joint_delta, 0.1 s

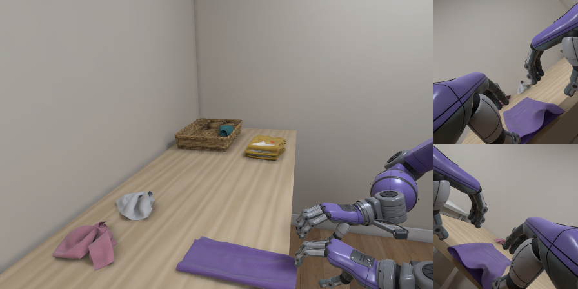R joints 52 48 -67 130 -36 -53 80, 469 -51 868, 63 24 -74, 69 26 68, 52, tips 15 14 124, 21 80 125, 4 81 125, -13 81 121. L joints 59 51 -76 131 -38 -57 86, 469 58 869, 64 -23 -73, -69 25 -68, 51, tips 15 -14 124, 21 -80 125, 4 -80 125, -12 -81 122. Torso joints 396. Base. Camera 517 617 1333, 27 -91 -30, -96 -28 -3

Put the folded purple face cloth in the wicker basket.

R475478505450438533537506t500497500i500503500m500503500r500503500 L479488503457452526534506t500503500i500497500m500497500r500497500 B500500500
